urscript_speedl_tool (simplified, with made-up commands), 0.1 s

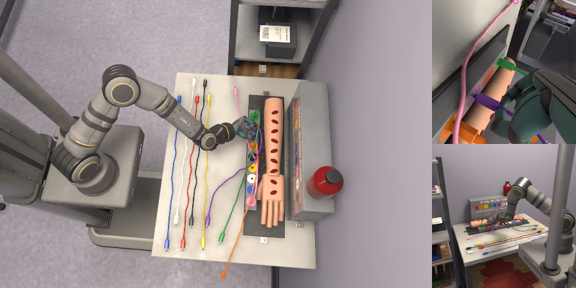R 137 1008 423, 86 47 -22, 24 0 97, 0, tips 14 31 90, 16 45 92, 6 38 52. Base. Camera 1901, -1 94 35, 100 1 0

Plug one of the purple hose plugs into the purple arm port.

speedl(in_tool([0.022, -0.006, 0.012, 0.00, 0.00, 0.00]), a=5)
rq_move(255)
set_thumb([0.010, 0.035, -0.040])
set_index([0.010, -0.030, -0.044])
set_middle([0.000, 0.000, 0.000])
set_base([0.000, 0.000, 0.00])
